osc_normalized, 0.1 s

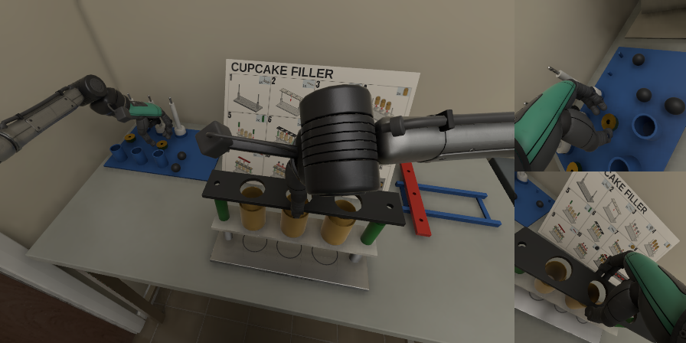R 365 1 1006, -1 0 -100, 100 0 -1, 51, tips 16 14 125, 24 79 125, 7 80 125, -10 42 56, -22 41 51. L 617 410 846, 0 0 -100, -86 51 0, 30, tips 15 -24 124, 23 -69 125, 6 -70 125, -10 -40 66, -21 -39 59. Base. Head 11 43. Camera 124 16 1321, 65 14 -75, 19 -98 -2

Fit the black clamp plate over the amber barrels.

[0.006, 0.001, -0.006, 0.000, 0.000, 0.000, 0.25, 0.000, 0.000, 0.000, 0.000, 0.000, 0.000, 0.000, 0.000, 0.000, 0.000, 0.000, 0.000, 0.000, 0.000, 0.000, 0.000, 0.000, 0.000, 0.000, 0.000, 0.000, 0.36, 0.000, 0.000, 0.000, 0.000, 0.000, 0.000, 0.000, 0.000, 0.000, 0.000, 0.000, 0.000, 0.000, 0.000, 0.000, 0.000, 0.000, 0.000, 0.000, 0.000]
